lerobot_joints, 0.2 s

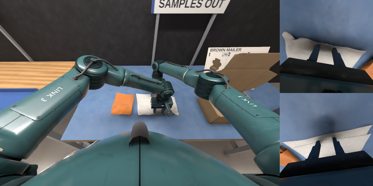R joints 74 8 -92 39 93 -89 -150, 541 -110 16, -30 1 -96, 2 -100 -2, 40. L joints 86 -11 -116 72 91 -65 86, 409 -116 14, 6 1 -100, -2 100 1, 40. Torso joints 403. Base. Head 0 49. Camera 107 0 528, 66 0 -75, 0 -100 0
{"right_j1.pos": 74.3, "right_j2.pos": 7.9, "right_j3.pos": -92.3, "right_j4.pos": 39.4, "right_j5.pos": 93.1, "right_j6.pos": -89.5, "right_j7.pos": -149.7, "right_grip.pos": 37, "left_j1.pos": 86.3, "left_j2.pos": -11.5, "left_j3.pos": -116.4, "left_j4.pos": 72.5, "left_j5.pos": 90.9, "left_j6.pos": -64.6, "left_j7.pos": 86.4, "left_grip.pos": 37, "t1.pos": 402.9, "forward.pos": 0.0, "left.pos": 0.0, "turn_left.pos": 0.0, "pan.pos": 0.0, "tilt.pos": 48.6}

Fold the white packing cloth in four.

{"right_j1.pos": 73.9, "right_j2.pos": 7.7, "right_j3.pos": -92.3, "right_j4.pos": 38.8, "right_j5.pos": 93.0, "right_j6.pos": -89.1, "right_j7.pos": -150.1, "right_grip.pos": 37, "left_j1.pos": 86.1, "left_j2.pos": -11.5, "left_j3.pos": -116.6, "left_j4.pos": 72.3, "left_j5.pos": 90.7, "left_j6.pos": -64.4, "left_j7.pos": 86.3, "left_grip.pos": 37, "t1.pos": 402.3, "forward.pos": -0.1, "left.pos": -0.1, "turn_left.pos": 0.0, "pan.pos": -0.1, "tilt.pos": 48.5}
